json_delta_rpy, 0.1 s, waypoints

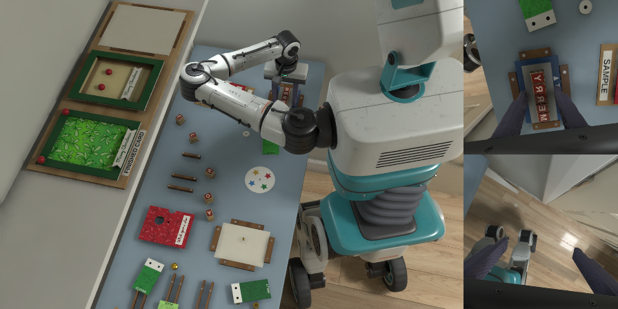R 293 -230 271, 0 0 -100, 0 -100 0, 128. L 374 193 26, -1 -1 -100, 39 92 -2, 51. Base. Camera -575 452 1313, 52 -3 -86, -16 -99 -6

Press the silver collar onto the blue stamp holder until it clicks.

{"right": {"position": {"x": 0.5, "y": 0.0, "z": 0.1}}, "left": {"position": {"x": 1.3, "y": 0.6, "z": -13.3}, "rotation": {"roll": 0.0, "pitch": 0.3, "yaw": -0.1}, "grip": 0.32}, "base": {"forward": -0.1, "left": 0.0, "turn_left": 0.0}}
